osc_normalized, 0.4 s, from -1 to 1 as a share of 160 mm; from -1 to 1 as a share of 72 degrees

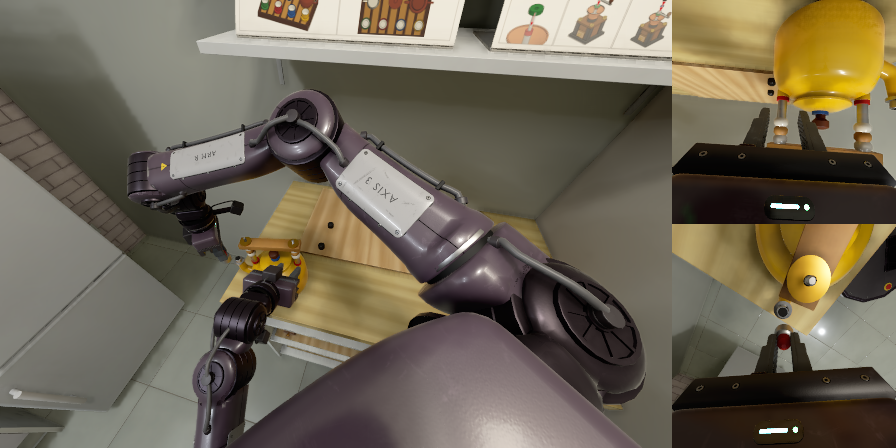R 579 8 144, 0 -1 -100, -98 19 0, 16. L 435 -117 135, 54 -61 -57, 74 67 0, 37. Base. Head -35 48. Camera 120 -45 648, 55 -38 -74, -57 -82 0

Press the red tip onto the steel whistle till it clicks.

[-0.016, -0.082, -0.008, 0.000, 0.000, 0.000, 1.00, 0.000, 0.000, 0.000, 0.000, 0.000, 0.000, 0.34, 0.000, 0.000, 0.000, 0.000, 0.000]
